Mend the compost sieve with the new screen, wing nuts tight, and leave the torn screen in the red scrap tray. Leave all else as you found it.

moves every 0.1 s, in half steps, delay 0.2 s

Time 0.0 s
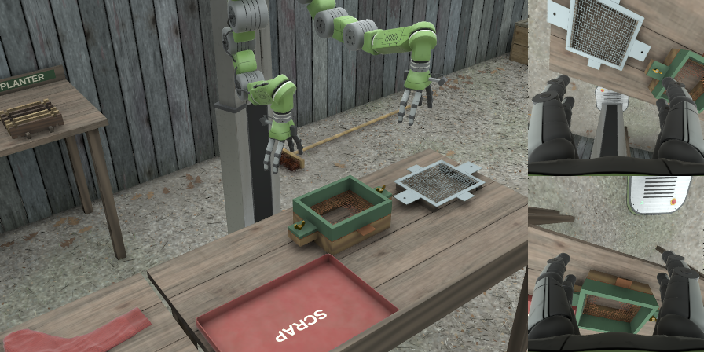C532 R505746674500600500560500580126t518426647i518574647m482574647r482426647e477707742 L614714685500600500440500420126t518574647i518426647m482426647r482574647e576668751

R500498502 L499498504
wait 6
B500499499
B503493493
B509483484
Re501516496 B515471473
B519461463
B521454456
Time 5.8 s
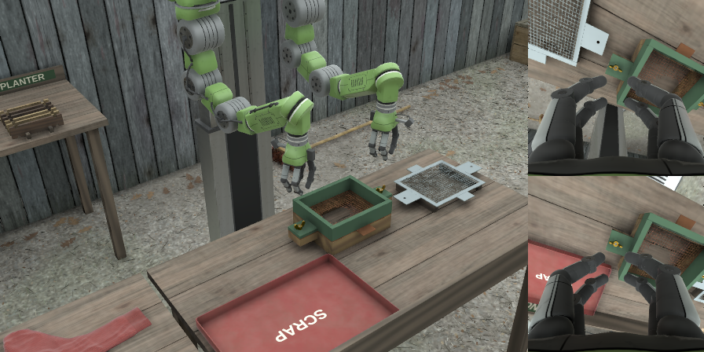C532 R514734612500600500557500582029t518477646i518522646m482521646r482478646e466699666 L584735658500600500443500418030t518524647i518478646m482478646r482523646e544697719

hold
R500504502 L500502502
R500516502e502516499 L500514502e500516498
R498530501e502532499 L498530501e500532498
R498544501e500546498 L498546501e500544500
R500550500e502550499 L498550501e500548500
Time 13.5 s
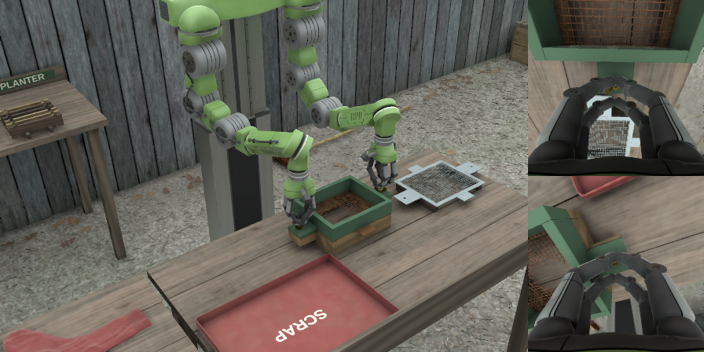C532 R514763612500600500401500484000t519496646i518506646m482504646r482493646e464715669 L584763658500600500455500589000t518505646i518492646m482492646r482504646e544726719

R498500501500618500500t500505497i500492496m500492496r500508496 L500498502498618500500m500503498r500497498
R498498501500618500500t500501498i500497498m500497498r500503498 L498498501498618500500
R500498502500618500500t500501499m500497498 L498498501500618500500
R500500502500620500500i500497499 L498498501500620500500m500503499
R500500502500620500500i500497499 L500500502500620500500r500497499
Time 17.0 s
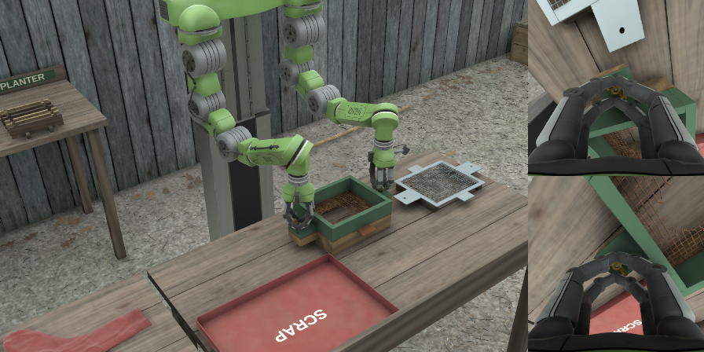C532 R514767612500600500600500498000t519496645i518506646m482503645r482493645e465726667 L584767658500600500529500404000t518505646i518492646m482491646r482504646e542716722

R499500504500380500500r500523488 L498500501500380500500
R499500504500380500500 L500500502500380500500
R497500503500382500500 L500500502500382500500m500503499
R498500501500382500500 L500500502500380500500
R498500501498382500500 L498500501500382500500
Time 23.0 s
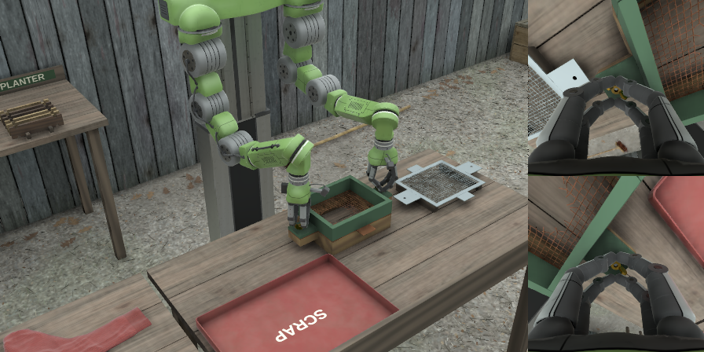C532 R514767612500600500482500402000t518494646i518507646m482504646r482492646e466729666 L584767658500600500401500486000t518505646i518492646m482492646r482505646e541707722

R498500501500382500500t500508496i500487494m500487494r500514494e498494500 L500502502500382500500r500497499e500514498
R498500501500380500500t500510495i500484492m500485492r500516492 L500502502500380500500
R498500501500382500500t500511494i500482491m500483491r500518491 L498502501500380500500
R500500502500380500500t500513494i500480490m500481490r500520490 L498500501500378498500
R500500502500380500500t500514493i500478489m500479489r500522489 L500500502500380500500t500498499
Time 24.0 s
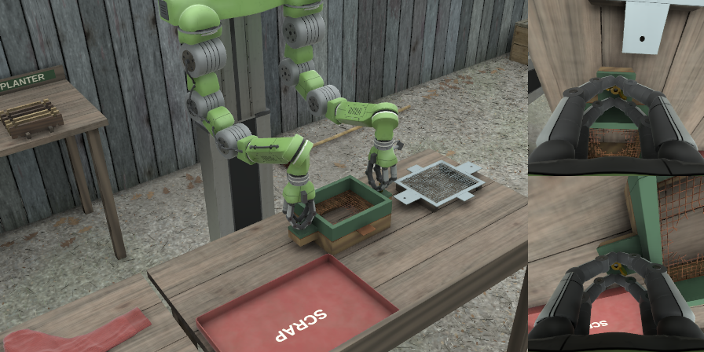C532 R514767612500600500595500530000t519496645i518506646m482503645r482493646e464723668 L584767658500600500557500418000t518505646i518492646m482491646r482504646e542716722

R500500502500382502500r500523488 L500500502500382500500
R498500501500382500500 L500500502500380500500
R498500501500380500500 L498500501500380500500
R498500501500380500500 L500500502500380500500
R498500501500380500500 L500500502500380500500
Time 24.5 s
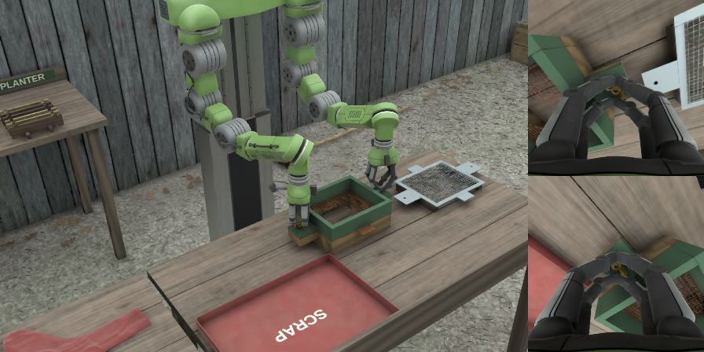C532 R514767612500600500503500600000t519496646i518506646m482503645r482493646e464719668 L584767658500600500596500527000t518505646i518492646m482491646r482504646e542722721

R498500501498382500500 L500500502500382500500e503508495
R498498501498382500500 L500500500500382500500
R498500501500380500500 L500500500500380500500
R498500500500380500500 L500498502500380500500
R498500500500380500500m500479488 L500500502500380500500
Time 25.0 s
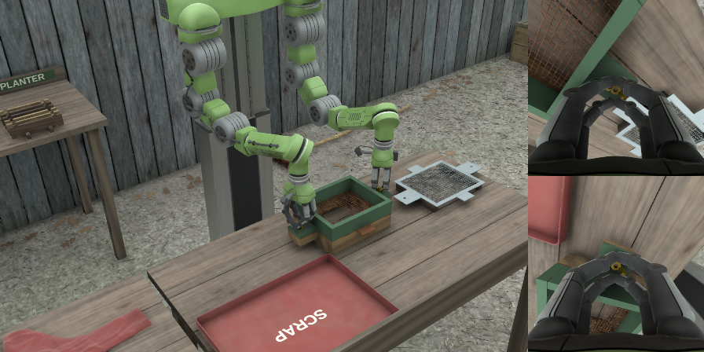C532 R514767612500600500411500546000t519496646i518506646m482502645r482492646e463714669 L584767658500600500518500598000t518505646i518492646m482491646r482504646e543725720

R498498500500382500500 L500500500500382500500
R498498500500380500500 L500498502500382500500
R500500500500380498500 L500500502500380500500
R500500500500384498500 L500500502500384500500
R498500500500398500500e500496500 L500498502500404500500
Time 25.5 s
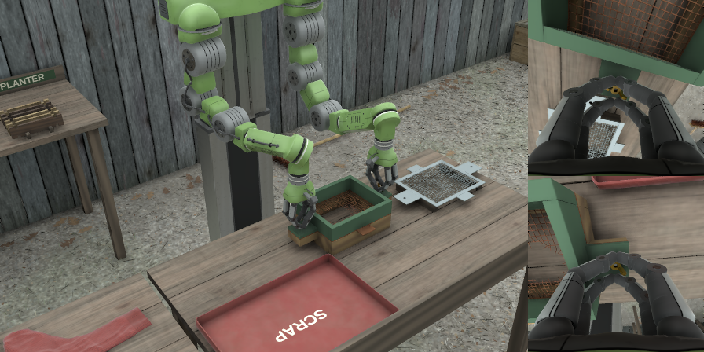C532 R514767612499600500420500440000t519496646i518506646m482503645r482493646e463709670 L584767658500600500419500558000t518505646i518492646m482491646r482504646e544729719

R500498502500414500500 L500500502500426500500
R500498502500450500500 L500500502500460500500
Rt499512493i500481490m500482490r500520490
Rt499508496i500487494m500488494r500513494 L498498501500498500500
Rt500506497i500490496m500490496r500511496
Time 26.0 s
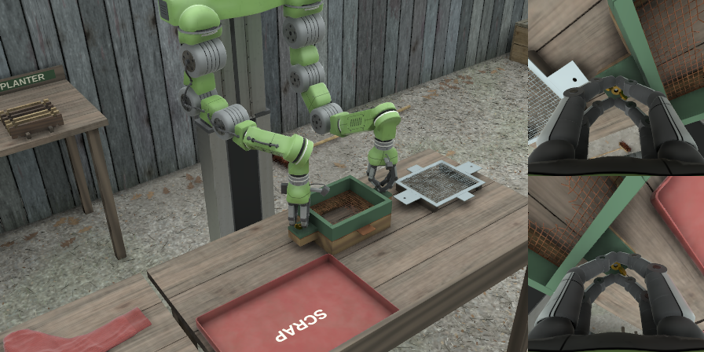C532 R514767612500600500480500402000t519496646i518506646m482503646r482493646e463707670 L584767658500600500400500495000t518505646i518493646m482491646r482504646e544732718

L500500502
Ri500489495
hold
R500500502500504500500i500489495m500490495 L500498502500504500500i500502499
R500494502500524500500t500503498i500493497m500495497r500507496 L500494502500524500500t500501499i500499499m500501499r500501499
R500488502500550500500t500496500i500501499m500504499r500500499 L500488502500550500500t500507500i500495500m500496500r500507500
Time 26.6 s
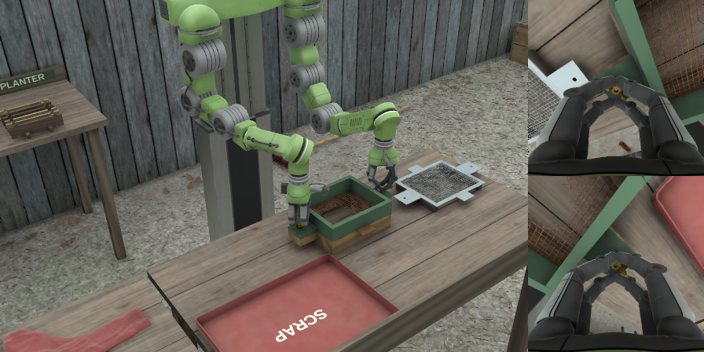C532 R514767612500600500480500402000t519496646i518507646m482503646r482492647e463707670 L584767658500600500400500495000t518505646i518492646m482491646r482504646e544732718

R500480502500580500500t500491501i500506500m500510500r500495500 L498482501500580500500t500511501i500492501m500493501r500511501
R498478501498604500500i500507500r500494500 L498478501500602500500t500509501m500493501
R498486501498614500500 L498484501498612500500i500496501
R498496501500616500500 L500492502498614500500t500501500m500499500r500502500
R498498500500616500500 L500498502500614500500t500499500
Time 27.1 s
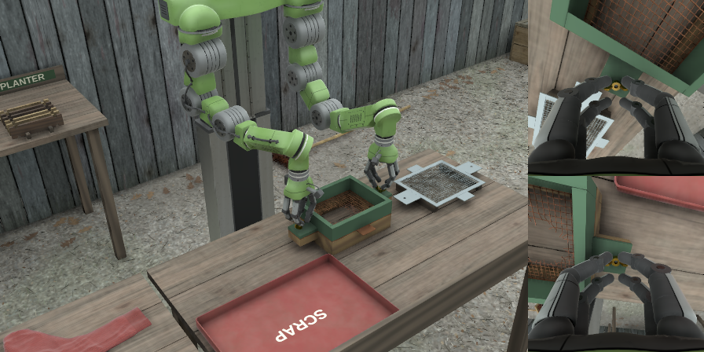C532 R514763612500600500423500437009t519487647i518512646m482512646r482488646e463708669 L584763658500600500419500559015t518515647i518485646m482485647r482514647e544728718

R500498500500616500500 L500498500500614500500r500499500
R500498502500616500500 L498498500500616500500i500501500
R499500504500616500500 L498498501500616500500m500501500
R498498501500616500500 L497500503500614500500t500499500r500499500
R498498501500618500500 L500498502500614500500i500501500m500501500
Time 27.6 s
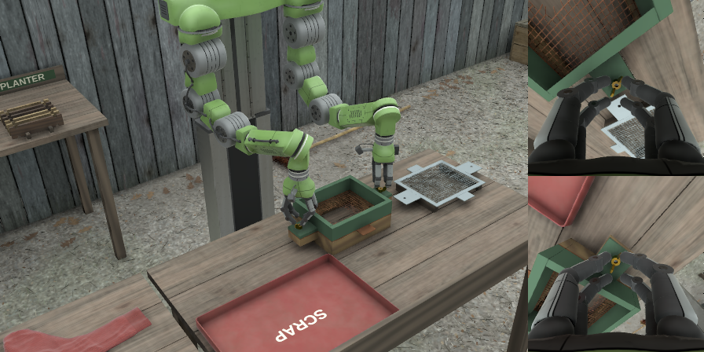C532 R514763612500600500408500540012t519486647i518514646m482514646r482486646e464714669 L584763658500600500514500599014t518515647i518485647m482485647r482515647e543724719

R500498502500618500500 L500498502500614500500
R500500502500616500500 L500498502498616500500
R500500500500616500500 L500500502500616500500
R498498501500616500500 L500498502500614500500
R498498501500616500500 L498498501500614500500
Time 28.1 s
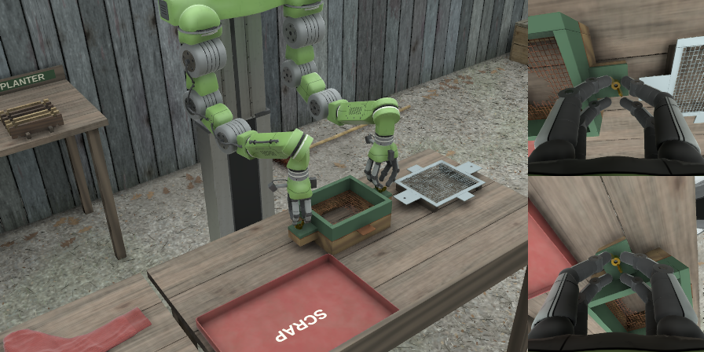C532 R514763612500600500494500600012t519486647i518514646m482514646r482486646e464719668 L584763658500600500594500534012t518514647i518486647m482486647r482514647e543719721

R498500501500616500500 L498498501498614500500
R500498502500616500500 L498498501498616500500
R500498502500616500500 L500498502500614500500
R500500500500616500500 L500498502500614500500
R498500501500616500500 L498498501498614500500
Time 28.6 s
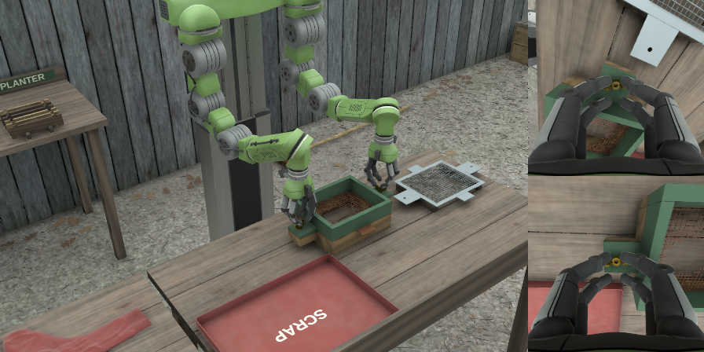C532 R514763612500600500580500560012t519486647i518514646m482514646r482486646e465724667 L584763658500600500581500441012t518514647i518486647m482486647r482514647e542714722

R498498501500616500500 L498498501498614500500e497470503
R500498502500612500500 L500500502500610498500
R500498502500592500500 L500498502500590498500
R498500501500568500500 L498500501500568500500e500504498
R498506501500546500500 L498506501500546500500
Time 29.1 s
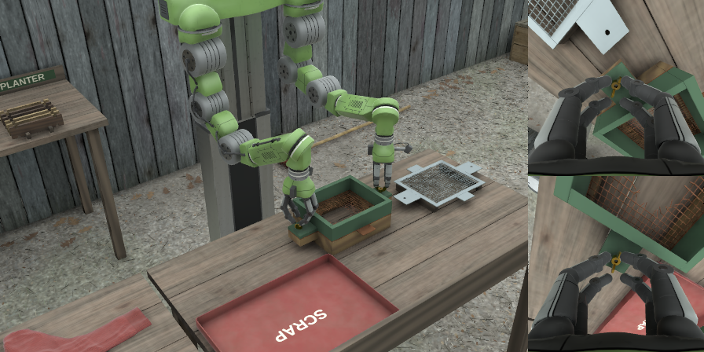C532 R514763612500600500590500457012t519486647i518514646m482514646r482486646e466728666 L584762658500600500487500401012t518514647i518486647m482486647r482514647e542708722

R498514501500528500500e500504498 L500514502500528500500e502516499
R500516502500512498500 L500518502500514500500
R500518502 L500516502
R500510502498500500500 L498510501
R498502501
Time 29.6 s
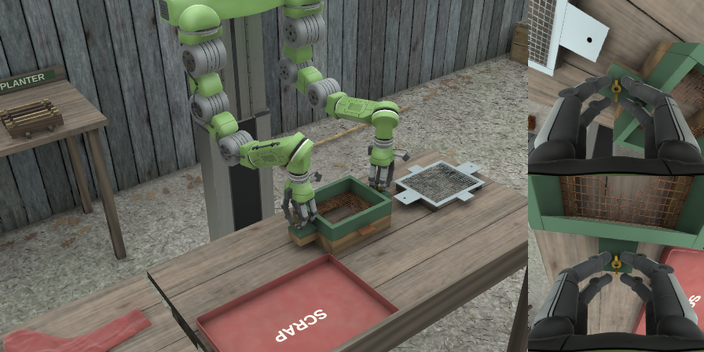C532 R514766612500600501566500425012t519486647i518514646m482514646r482486646e466729666 L584766658500600501450501414012t518514647i518486647m482486647r482514647e541710722

hold
hold
R498500501500498500500t500504499i500498500m500498500r500502500 L500500502500496500500t500497500i500503500m500503500r500497500
R498500500500496500500t500506499i500496500m500495500r500505500 L500500502500494500500t500495500i500505500m500505500r500495500
R498500500500498500500i500496500 Lt500495500i500505500m500505500r500495500
R498500500500498500500t500505500i500495500m500495500r500505500 L498498501498496500500t500495500i500505500m500505500r500495500
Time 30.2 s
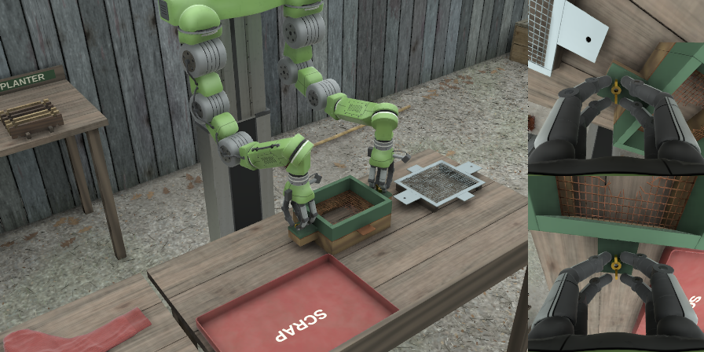C532 R514767612500600500567500425011t519487647i518514646m482513646r482486646e466730666 L584767658500600500451500413011t518513647i518486647m482486647r482514647e541711722

R498498501500478500500t500499500i500495500m500495500r500505500 L498500501498478500500i500505500m500505500r500495500
R498498501500450500500i500495500m500495500r500501500 L499500504500452500500t500499500i500503500m500501500r500497500
R500500502500418500500t500503499i500495498m500496498r500505498 L499500504500420500500t500494497i500507496m500509496r500493496
R500500502500394500500t500509497i500488494m500489494r500512494 L500500502500394500500t500488494i500514493m500515492r500486492
R498500501500384500500t500514494i500481490m500483490r500520490 L498498501500386500500t500484491i500517490m500520489r500481489
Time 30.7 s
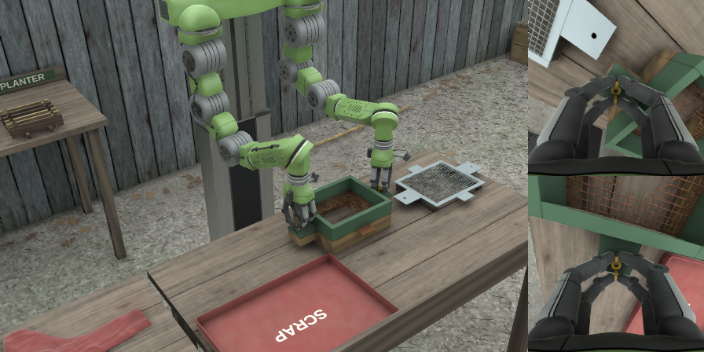C532 R514767612500600500580500440003t519491646i518510648m482508647r482491647e466730666 L584767658500600500468500405001t518509648i518492647m482491647r482508647e541712723

R498498501500380500500i500480489m500482490r500520489 L500498502500384500500t500485493
R497498503500380500500 L500498502500382500500t500486493i500517491r500482491
R498498501500382500500r500519490 L500496502500382500500
R498496501500382500500i500481490 L500496502500382500500
R498496501498382500500r500518491 L500498502500384500500
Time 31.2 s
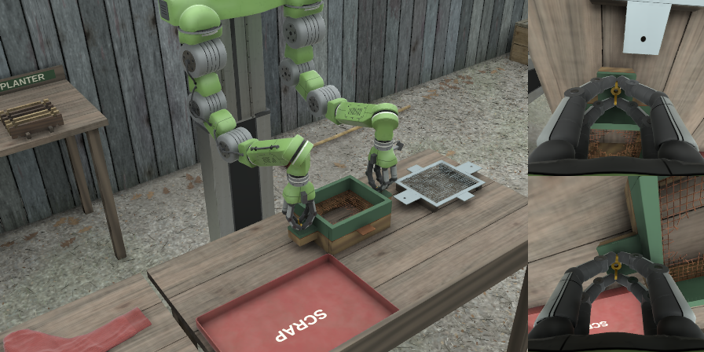C532 R514767612500600500591500541000t519494646i518509646m482506646r482492646e465726667 L584767658500600500566500425000t518508646i518493646m482492646r482507646e542717722

R498498500498382500500 L500496502500384500500
R496496499498382500500 L500496502500384500500
R496496499500382500500 L501498502500384500500
R496498499500382500500 L502498500500382498500
R496498499498382500500 L501496502500382498500
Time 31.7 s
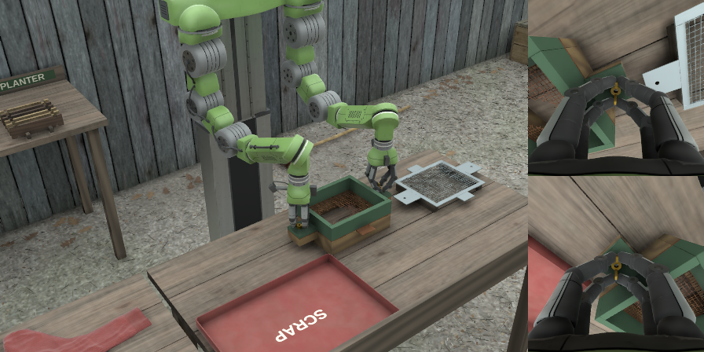C532 R514767612500600500515500599000t519494646i518509646m482507646r482492646e464722668 L584767658500600500599500515000t518507646i518493646m482492646r482506646e542722721

R496496499498382500500 L501496502500384500500
R496496499498380500500 L501496502500382500500e505508495
R497498497498380500500 L501496502500382500500
R496496499500382500500 L501496502500384498500
R496496499500382500500e500490498 L501496502500384498500e503506495
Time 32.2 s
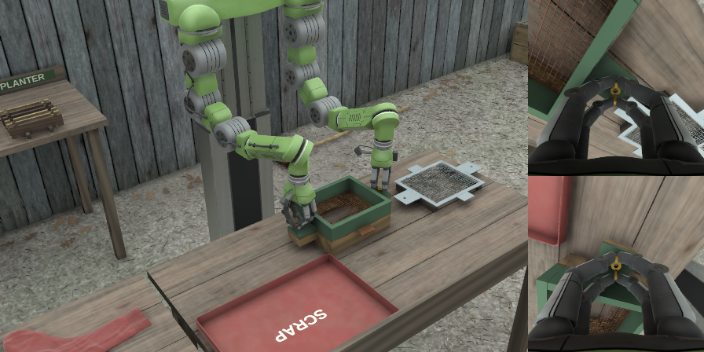C532 R514767612500600500412500547000t519494646i518509646m482506646r482492646e463717669 L584767658499600500521500598000t518507646i518493646m482492646r482506646e543726720

R498496500500382500500e500500498 L503496503500384500500e502498499
R498496500498382500500 L503496503500384500500
R498494500500382500500 L501496502500382498500
R498494500500386500500 L501494502500386498500
R498496500500406500500 L501494502500408500500
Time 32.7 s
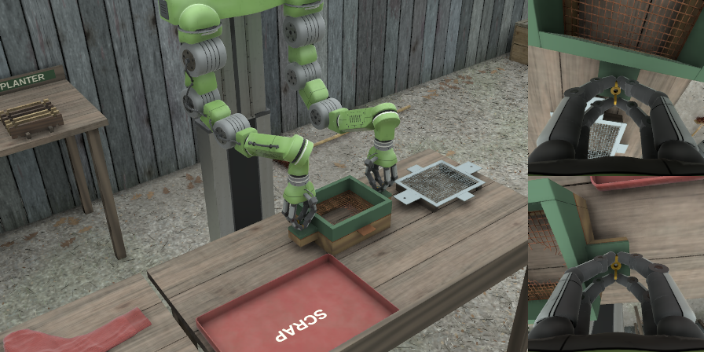C532 R514767612500600500419500441000t519494646i518508646m482506646r482492646e463715669 L584767658499600500422499563000t518507646i518493646m482492646r482506646e543728720

R498496501500432500500 L500496502500434500500
R498494501500464500500t499512493m500483491 L500496502500464498500
Re500466502
R498496501498498500500 L499496504498498500500
Re500478500 Le502504500
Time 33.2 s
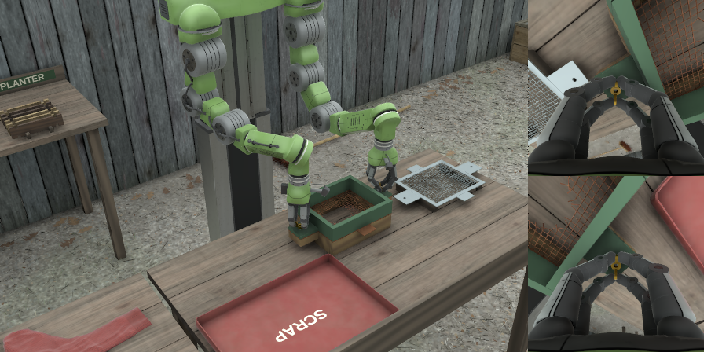C532 R514767612500600501480500402000t519494646i518508646m482506646r482492646e463711669 L584767658500600500400500494000t518507646i518493646m482492646r482506646e544731719

R498496501
hold
hold
R498496500500502500500t500509496i500486493m500487494r500514493 L500496500500502500500t500490496i500514494m500515493r500487494
R498494501500504500500t500503499i500495498m500496498r500505498 L500494502500504500500t500497499i500505498m500505498r500496498
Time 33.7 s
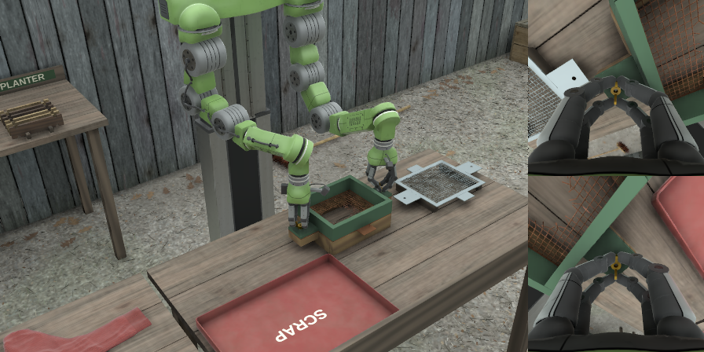C532 R514767612500600500482500402000t518494645i518508646m482506646r482492646e463707670 L584767658500600500400500493000t518507646i518493646m482492646r482506646e544732719

R498492501t500499500i500501500m500501500r500499500 L500492502t500501500i500499500m500499500r500501500
R498490501500504500500t500499500m500501500r500499500 L500490502500504500500i500499500
R498480501500508500500t500499500i500502500m500501500r500498500 L500480502500508500500t500501500i500498500m500498500r500501500
R498470501500514500500t500499499i500502499m500502499r500498499 L498470501500514500500t500502499i500498499m500497499r500501499
R498478501500532500500t500498499i500503500m500503500r500497500 L497478503500532498500t500503499i500497499m500496500r500502499
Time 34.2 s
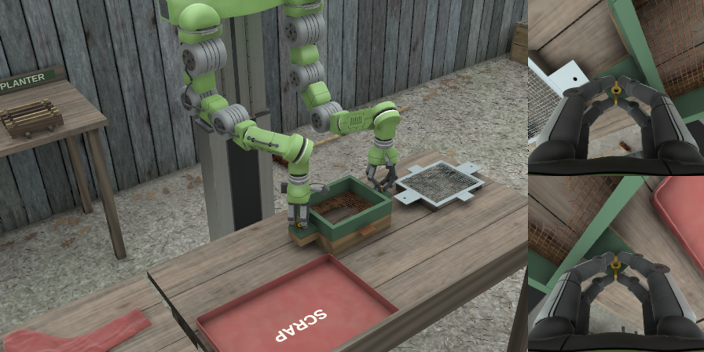C532 R514766612500600500479500402003t519492646i518510647m482508646r482490647e463707670 L584766658500600500400500496002t518510647i518491647m482491646r482509647e544731719

R500494502500554500500t500496500i500503500m500504500 L498494501500554500500t500503500i500496500r500504500
R500500502500582500500m500504501 L500500502500580500500
R500500502500604500500t500497501 L500500502500602500500t500502501
R498500501500614500500r500499500 L500498502500614500500t500501500r500502500
R498498501498616500500m500501500 L498498501500616500500t500501500m500499500
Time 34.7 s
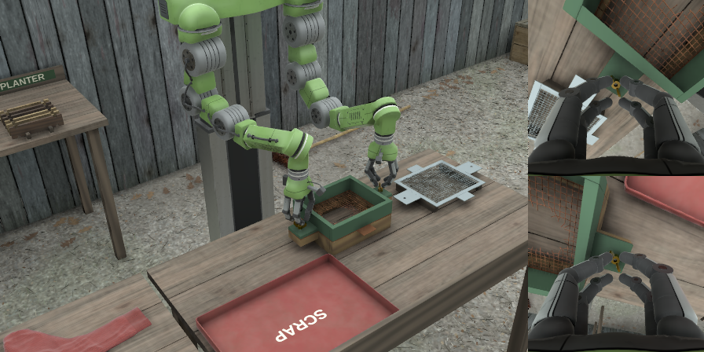C532 R514762612500600500441500419009t519488646i518513646m482512646r482487646e463707669 L584762659500600500407500536009t518513646i518488646m482487646r482512646e544727719

R498498501498616500500m500501500 L498498501500616500500
R500498502500616500500 L498498501500616500500
R500498502500616500500 L500498502500616500500
R500498502500618500500 L500498502500616500500
R500500502500618500500 L500500502500616500500
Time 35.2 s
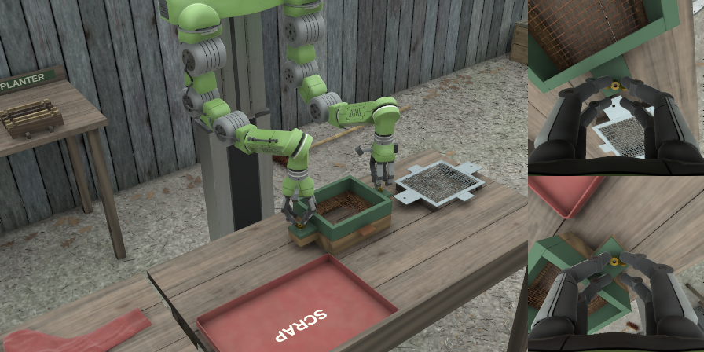C532 R514762612500600500403500525011t519486646i518513646m482514647r482486647e463713669 L584762659500600500499500600011t518514647i518487646m482486646r482514646e543722720

R498500501500616500500 L498498501500616500500
R498498501500616500500 L498498501500616500500
R498498501500618500500 L498498501500618500500
R500498502500616500500 L500498502500616500500
R500500502500616500500 L500498502498616500500
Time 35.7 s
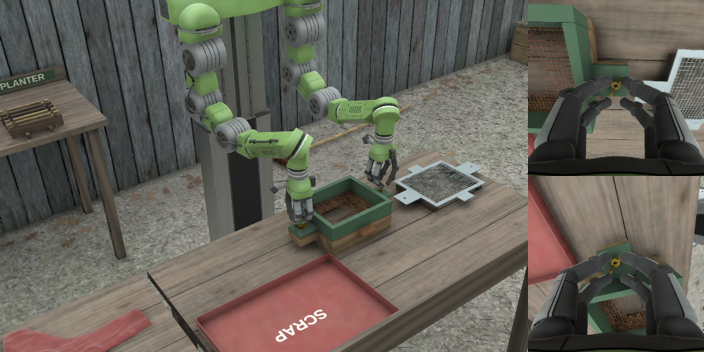C532 R514762612500600500479500598011t519486646i518513646m482514647r482486647e464718668 L584762659500600500589500546011t518514647i518487646m482486646r482514646e542718721

R500498502500618500500 L500500502500616500500
R500498502500616500500 L498498501500616500500
R500498502500616500500 L498498501500618500500
R498498501500618500500 L498498501500618500500
R498500501500616500500 L500498502498616500500
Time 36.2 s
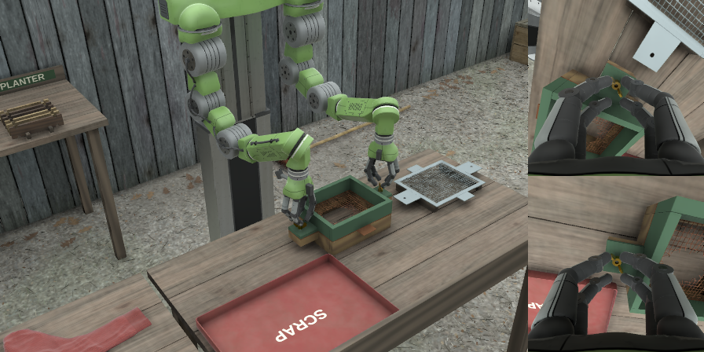C532 R514762612500600500577500563011t519486646i518513646m482514647r482486647e465723667 L584762659500600500581500442011t518514647i518487646m482486646r482514646e542713722

R498500500500616500500 L499498504498616500500
R500498500500616500500 L499498504500616500500
R500498502500616500500 L498500501500616500500e500492498
R498498501500616500500 L498500501500616500500e500504498
R500498502498616500500 L500498502500616500500
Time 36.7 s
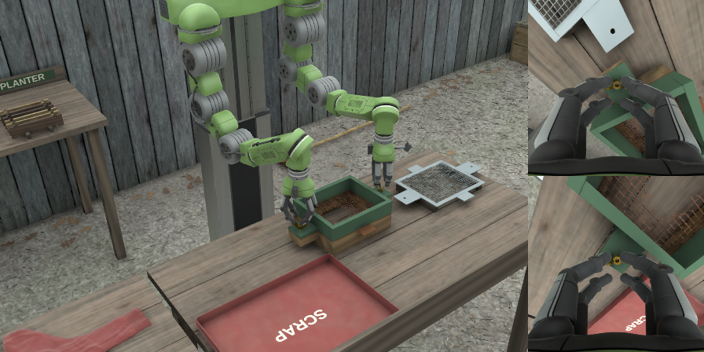C532 R514762612500600500591500460011t519486646i518513646m482514647r482486647e466727665 L584762659500600500485500401011t518514647i518487646m482486646r482514646e541708723

R500498502498616500500 L500496502500616500500e500500498
R498498501500614500500 L500498502500612500500
R498498501500592498500 L498500501498592500500
R500500502500568498500 L498500501500568500500
R499508504500546500500 L500506502500546500500e502504499
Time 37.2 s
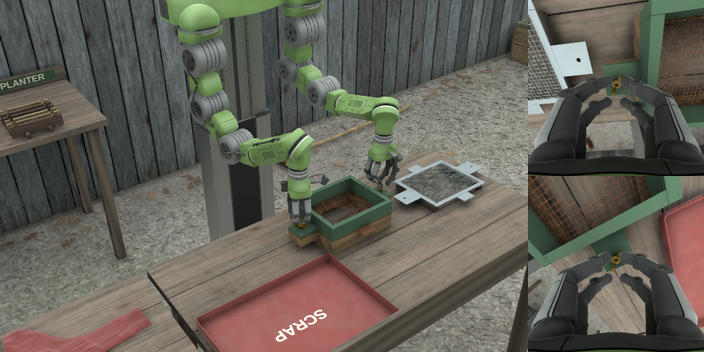C532 R514762611500600500517500401011t519486646i518513646m482514647r482486647e466727665 L584762659500600500410500456011t518514647i518487646m482486646r482514646e541708722

R498514501500528500500 L500514502500528500500
R498518501500514500500 L500520502500512500500
R500516500 L498518500
R500512502 L498510501
hold
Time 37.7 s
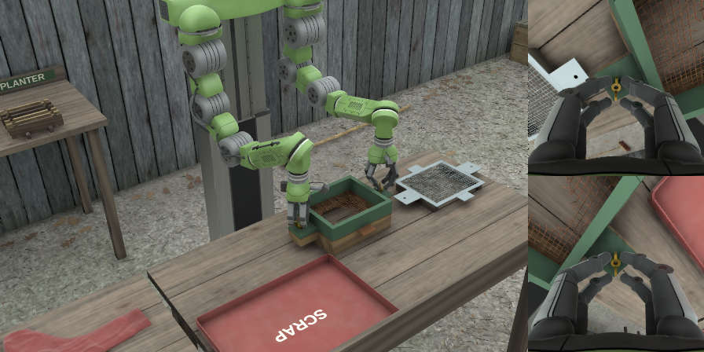C532 R514765612500600501477501403011t519486646i518513646m482514647r482486647e466730666 L584765659500600500400500495011t518514647i518487646m482486646r482514646e541709723

hold
hold
Rt500505500i500496500m500495500r500505500 L500500500t500495500i500504500m500504500r500496500
R500500500 L500500500500502500500
R500500500500502500500t500505500i500496500m500495500r500505500 L500500500t500495500r500496500
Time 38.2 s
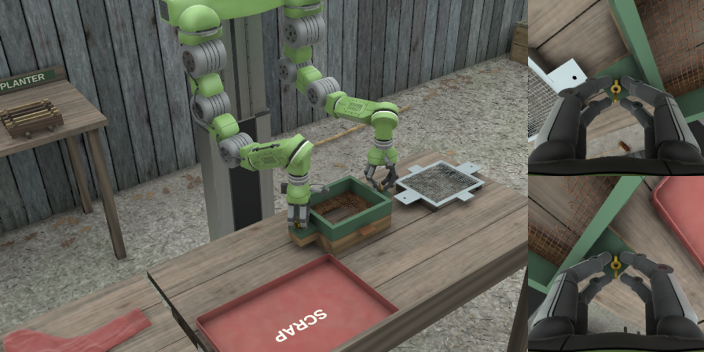C532 R514767612500600500477500403011t519487647i518513646m482514647r482486647e466731666 L584766659500600500400500494011t518514647i518487646m482486646r482514646e541709723

R500498500500500500500t500505500i500496500m500495500r500505500 L498500500500498500500t500495500i500504500m500504500r500495500
R500498502498476500500t499500500i500496500m500495500r500501500 L498498501500478500500t500500499i500504500m500504500
R498498501498446500500t500499500i500495500m500495500 L500498502498454500500t500500499i500504500m500504500r500495500
R498498501500414500500t500504498i500494498m500495498r500507497 L500498502498426500500t500497499i500501499m500502499r500499499
R500500502500392500500t500510496i500487494m500488494r500515494 L498498501500404500500t500490497i500506497m500508496r500493496
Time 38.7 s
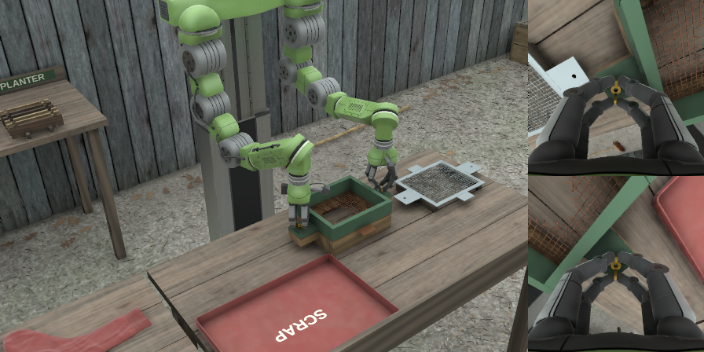C532 R514767612500600500490500401002t518492647i518510647m482507647r482490648e466731666 L584767658500600500401500484002t518510647i518492647m482490647r482508647e541710723

R500498502500384500500t500515493i500481489m500482489r500522489 L498498501500396500500t500485494i500512493m500516492r500486492
R498498501500382500500i500480489m500481489r500522489 L500496502500396500500t500484492i500518491m500520490r500481490
R498498501500382500500r500521489 L500496502500394500500r500482491
R498496501500380500500 L500496502500392500500t500486493i500518491m500518491
R498496501500380500500i500481490 L500496502500394500500
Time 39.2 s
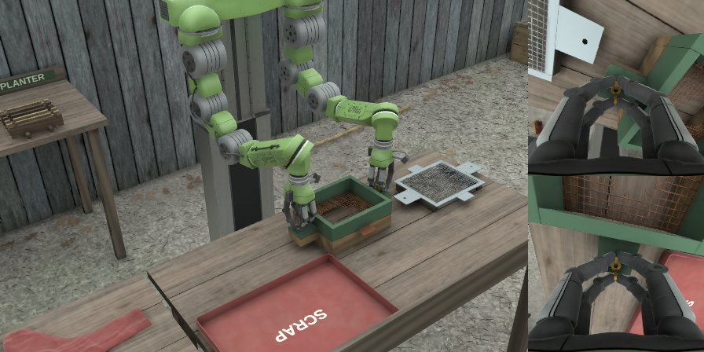C532 R514767611500600500580500439000t518494646i518508646m482506646r482492647e465728667 L584767658500600500452500412000t518507646i518493646m482492646r482507646e541714723

R498496501500380500500 L501496502500394498500
R498496501498382500500 L500496502500396498500
R498496501498382500500 L500496502500394500500
R498496501498380500500 L500496502500394500500
R498496501500382500500 L501496502500394500500
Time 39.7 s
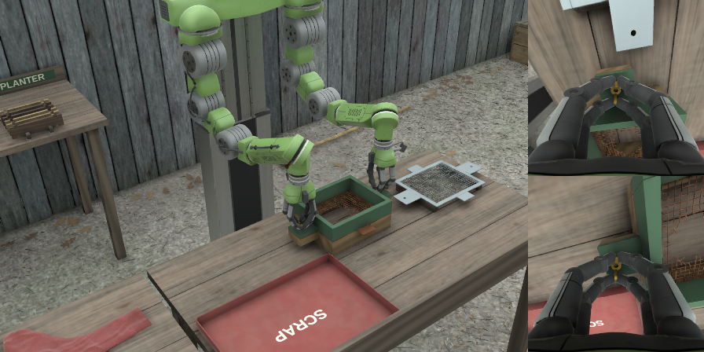C532 R514767612500600501594500535000t518494646i518508647m482506646r482492647e465724667 L584767658500600500538500408000t518507646i518493646m482492646r482507646e542719722

R498496500500382500500 L501496502500394500500
R498496500498380500500 L501496502500394500500
R496496499498380500500 L500496502500394500500
R496496501498382500500 L499496504500394500500
R496496501500380500500 L500496502500394500500
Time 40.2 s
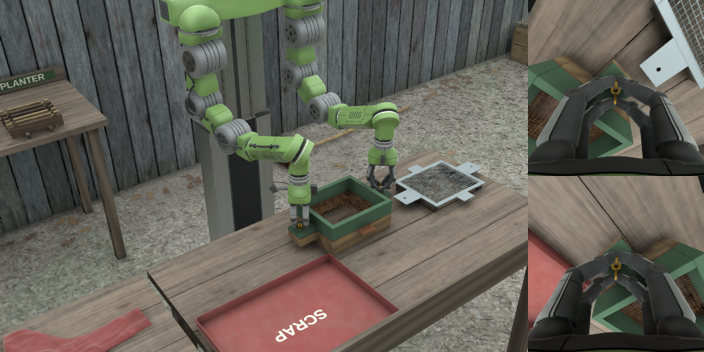C532 R514767612500600500498500600000t518494646i518508647m482506646r482492647e464720668 L584767658500600500600500492000t518507646i518493646m482492646r482506645e542723721

R496496501500380500500 L501496502500394500500
R498496500498382500500 L501496502500394500500
R498496500498382500500e500492500 L501496502500394500500e503502495
R498496501500382500500 L500498502502396500500
R498496501500380500500e500494498 L500498502502396500500e501498496
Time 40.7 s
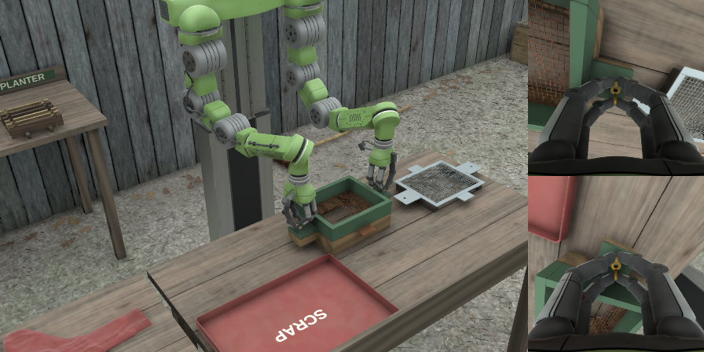C532 R514767612500600500409500542000t518494646i518508646m482506646r482492647e463715669 L584766658500600499561501580000t518507646i518493646m482492646r482506645e543727720

R498498500500380500500 L500500502500394498500
R500496500500382500500 L500500502500394498500
R500496502500382500500 L500498502500396500500
R500496502500384498500 L500498502500398500500m500519490r500484492
R498498501500404500500 L500498502500416500500
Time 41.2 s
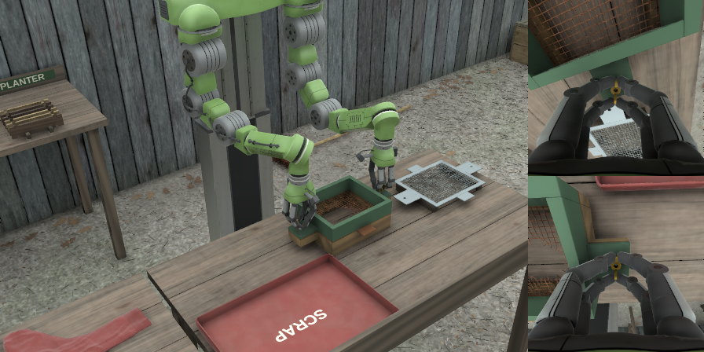C532 R514767611499600500423500436000t518494646i518508646m482506646r482492647e463712669 L584766658500600500466500594000t518507646i518493646m482492646r482506645e543728719

R498500501500430500500 L500498502500438500500
R500498502500460500500 L500498502500466500500
R500496502 L500496502498488500500
R500492502 L500492502
R499490504 L500490502
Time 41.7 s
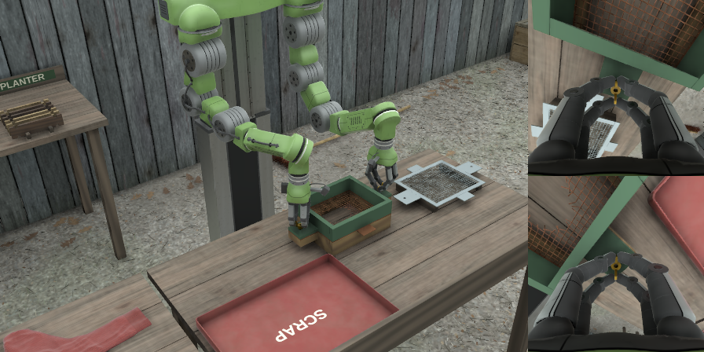C532 R514766611500600500479500402000t518494646i518508646m482506646r482492646e463709669 L584766658500600500420500560000t518507646i518493646m482492646r482506646e544731719

hold
L498496501
R498498500
hold
hold
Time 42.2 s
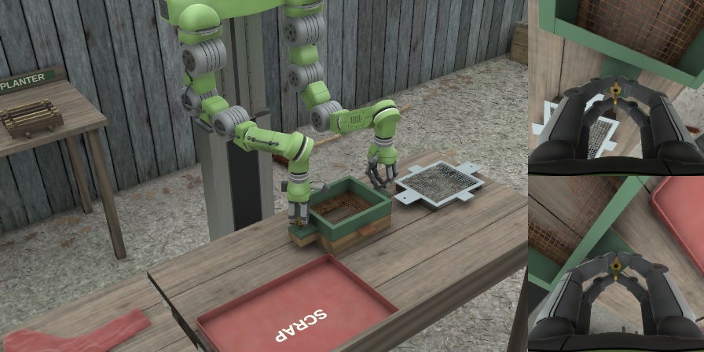C532 R514765612500600500479500402000t518494646i518508646m482506646r482492646e463708669 L584765658500600500420500559000t518507646i518493646m482492646r482506646e544730719

hold
R500496502500504500500t500510495i500484492m500485493r500517492 L500496502t500488495i500516492m500516492r500486494
R498494501500512500500t500509496i500486493m500487494r500515493 L499494504500502500500t500490495i500514493m500514493r500488495
R491492494500524500500t500508496i500487494m500488494r500514494 L501492511500508500500t500491496i500513494m500513494r500490496
R485490486500538500500i500488494m500489494r500513494 L507490520500516500500i500512495m500512495r500490496
R478492474500554500500t500507497i500489495m500490495r500512495 L510492535500530500500t500492496i500511495m500511495r500491496
